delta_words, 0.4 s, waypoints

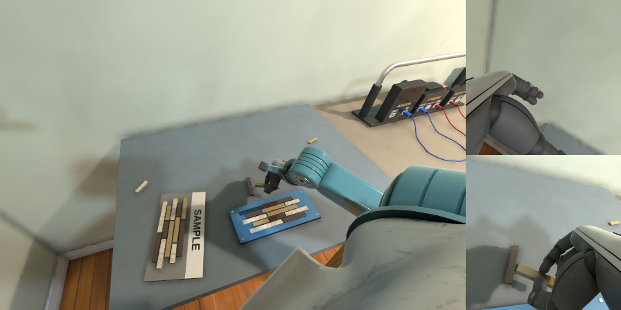R 102 523 396, -37 93 -5, 23 14 96, 1, tips 18 34 106, 19 57 108, 6 45 63. L -341 -24 169, 49 50 71, 86 -11 -51, 96, tips 15 12 123, 21 -106 124, 4 -106 125. Base. Head -41 44. Camera 1430, 0 70 71, 100 0 0

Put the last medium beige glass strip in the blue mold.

R left 30 down 7 near 38 tipnear 2 ccw 17 close 1t500506498i501494497m500500500 L right 1 B500500500 E500500
